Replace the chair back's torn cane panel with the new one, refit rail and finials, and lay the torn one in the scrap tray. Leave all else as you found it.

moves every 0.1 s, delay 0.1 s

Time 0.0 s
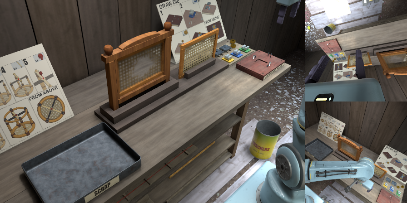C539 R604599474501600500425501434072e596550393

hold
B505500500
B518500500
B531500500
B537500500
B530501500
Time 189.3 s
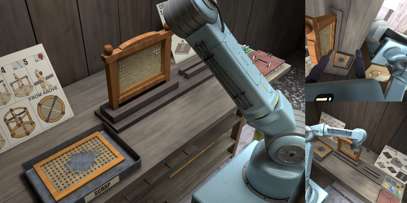C539 R543604487500600500596500472072e520563409

done
